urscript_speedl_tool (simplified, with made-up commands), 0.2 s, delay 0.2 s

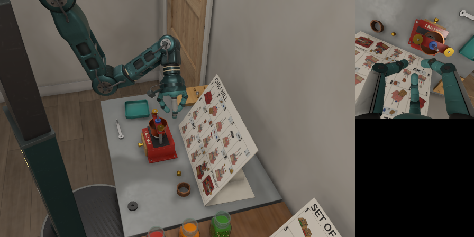R 7 809 938, 5 100 -3, -12 3 99, 32, tips 0 -25 152, 21 12 152, -20 12 152. Base. Camera 1025, 2 67 74, 100 -3 0

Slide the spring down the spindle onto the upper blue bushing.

speedl(in_tool([-0.153, 0.205, -0.048, -0.07, 0.01, -0.54]), a=5)
rq_move(199)
set_thumb([0.000, 0.000, 0.000])
set_index([0.000, 0.000, 0.000])
set_middle([0.000, 0.000, 0.000])
set_base([0.000, 0.000, 0.00])
